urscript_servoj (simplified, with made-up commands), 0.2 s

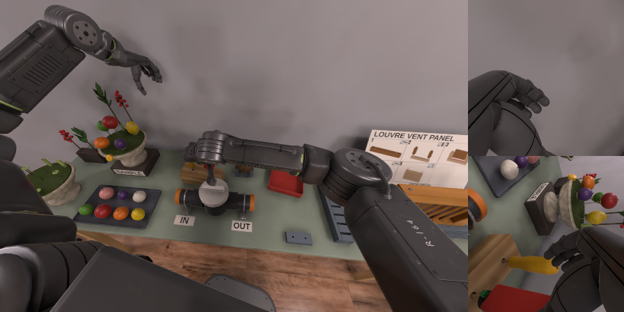R joints 81 -6 -90 90 48 -56 -2, 440 246 1020, 55 2 -84, -11 99 -5, 72, tips 13 -3 104, 18 82 105, 3 82 106, -11 82 102, -23 81 89. L joints 108 77 -84 92 87 -69 10, 546 440 1216, 14 -1 -99, -99 9 -14, 63, tips 13 -2 104, 18 -77 105, 4 -77 105, -11 -77 102, -23 -76 91. Torso joints 769. Base. Head 17 47. Camera 130 26 1438, 65 20 -74, 29 -96 0
right: servoj([1.4082, -0.1110, -1.5713, 1.5791, 0.8464, -0.9857, -0.0303])
right: rq_move(26)
right: set_thumb([0.013, -0.003, 0.104])
right: set_index([0.018, 0.082, 0.105])
right: set_middle([0.003, 0.082, 0.106])
right: set_ring([-0.011, 0.082, 0.102])
right: set_little([-0.023, 0.081, 0.089])
left: servoj([1.8807, 1.3505, -1.4602, 1.5972, 1.5202, -1.2054, 0.1735])
left: rq_move(57)
left: set_thumb([0.013, -0.002, 0.104])
left: set_index([0.018, -0.077, 0.105])
left: set_middle([0.004, -0.077, 0.105])
left: set_ring([-0.011, -0.077, 0.102])
left: set_little([-0.023, -0.076, 0.091])
set_torso([0.769])
set_base([0.000, 0.000, 0.0000])
set_head([0.2994, 0.8254])

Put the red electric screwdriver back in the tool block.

right: servoj([1.4845, -0.1144, -1.5078, 1.6416, 0.9156, -1.0702, -0.0084])
right: set_middle([0.003, 0.081, 0.106])
right: set_ring([-0.011, 0.083, 0.102])
left: set_thumb([0.013, -0.001, 0.104])
left: set_little([-0.023, -0.078, 0.090])
set_base([0.000, 0.000, -0.0001])
